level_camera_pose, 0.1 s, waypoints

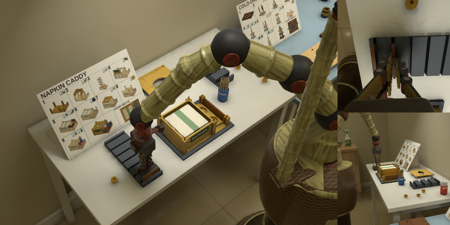R -91 1393 958, 0 100 0, -64 0 77, 5. Base. Camera 1447, 0 75 66, 100 0 0
R477848490500600500436500577005 B500500500

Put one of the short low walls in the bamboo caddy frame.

R478839491499600500436500577000
